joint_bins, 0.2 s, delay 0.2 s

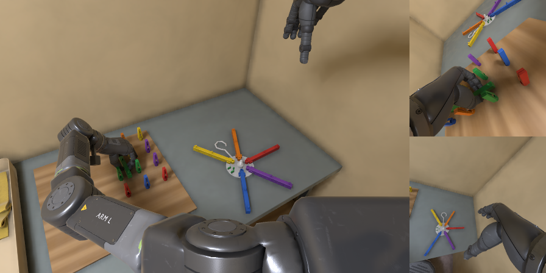R joints 126 9 -82 84 -92 98 -105, 435 45 505, -1 0 -100, 100 0 -1, 96, tips 15 -12 123, 21 106 124, 4 106 125, -13 107 122, -28 104 102. L joints 47 53 -42 42 103 -75 -87, 487 499 29, 0 0 -100, -51 86 0, 10, tips 15 -35 124, 23 -60 125, 7 -60 125, -10 -41 57, -21 -41 52. Torso joints 388. Base. Camera -97 260 741, 72 -4 -69, -2 -100 4

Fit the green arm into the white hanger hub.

128 128 128 128 128 128 128 255 128 128 128 128 128 128 128 128 128 128 128 128 128 128 128 140 134 120 143 132 115 134 0 128 128 128 128 128 128 128 128 128 128 128 128 128 128 128 128 128 128 128
